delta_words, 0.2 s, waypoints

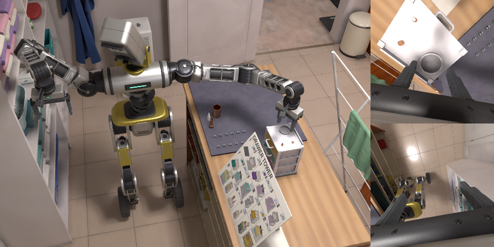R -509 1090 1084, 0 100 0, -98 0 -20, 110. L 442 1318 1231, 0 100 0, -67 0 74, 62. Base. Camera 1547, -1 73 69, 100 1 0

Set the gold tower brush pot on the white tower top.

R right 0 L left 15 up 25 away 8 tipnear 1 cw 1 tipleft 1
